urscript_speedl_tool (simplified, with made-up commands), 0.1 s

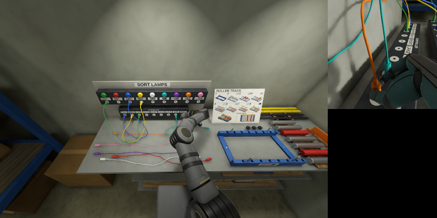R 163 652 645, 1 73 69, -100 0 2, 2, tips 14 28 104, 14 49 104, 5 38 52. Base. Head 0 42. Camera 741, 0 66 75, 100 0 0

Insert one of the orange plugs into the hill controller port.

speedl(in_tool([-0.006, -0.005, 0.005, 0.00, 0.00, 0.00]), a=5)
rq_move(255)
set_thumb([0.000, 0.000, 0.000])
set_index([0.000, 0.000, 0.000])
set_middle([0.000, 0.000, 0.000])
set_base([0.000, 0.000, 0.00])
set_head([0.00, 0.00])
